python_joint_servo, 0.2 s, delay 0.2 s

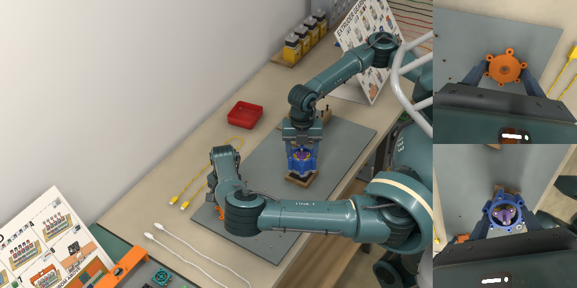R joints 97 12 -95 93 -83 87 -44, 422 17 108, 0 0 -100, -82 -57 0, 65. L joints 101 43 -118 88 -80 70 -49, 511 252 24, 0 0 -100, 100 -1 0, 78. Torso joints 379. Base. Camera -209 940 1193, 54 -50 -68, -74 -66 -10
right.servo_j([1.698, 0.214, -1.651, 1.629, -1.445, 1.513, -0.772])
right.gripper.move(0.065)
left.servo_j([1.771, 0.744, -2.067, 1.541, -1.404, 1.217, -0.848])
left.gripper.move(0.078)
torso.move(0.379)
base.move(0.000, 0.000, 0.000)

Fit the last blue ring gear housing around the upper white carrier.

right.servo_j([1.696, 0.214, -1.652, 1.630, -1.447, 1.511, -0.771])
right.gripper.move(0.080)
left.servo_j([1.770, 0.744, -2.067, 1.538, -1.403, 1.218, -0.850])
left.gripper.move(0.038)
